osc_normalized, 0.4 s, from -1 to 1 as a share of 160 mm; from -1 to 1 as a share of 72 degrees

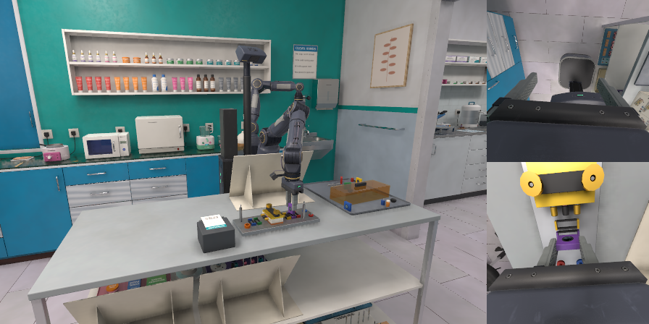R -39 -730 70, 0 0 -100, -8 100 0, 39. L 419 151 385, 0 0 -100, 0 -100 0, 110. Base. Camera -527 -1747 537, 25 94 -23, 97 -26 -1

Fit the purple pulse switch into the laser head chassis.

[0.004, -0.005, -0.019, -0.003, -0.008, 0.000, 0.39, 0.000, 0.000, 0.000, 0.000, 0.000, 0.000, -1.00, 0.000, 0.000, 0.000]
